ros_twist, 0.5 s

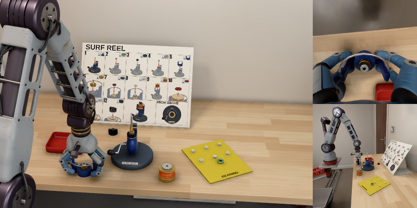R 670 -112 7, 0 0 -100, 6 100 0, 52, tips 19 -34 134, 18 33 133, -18 34 133, -18 -34 134. Camera -517 -414 952, 87 5 -50, 7 -100 1

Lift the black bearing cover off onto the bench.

twist: {linear: {x: 0.001, y: 0.002, z: 0.039}, angular: {x: 0.00, y: 0.00, z: 0.00}}
gripper: {position: 0.061}
thumb: {thumb_x: 0.000, thumb_y: -0.012, thumb_z: 0.016}
index: {index_x: 0.000, index_y: 0.013, index_z: 0.016}
middle: {middle_x: 0.000, middle_y: 0.011, middle_z: 0.017}
ring: {ring_x: 0.000, ring_y: -0.012, ring_z: 0.016}
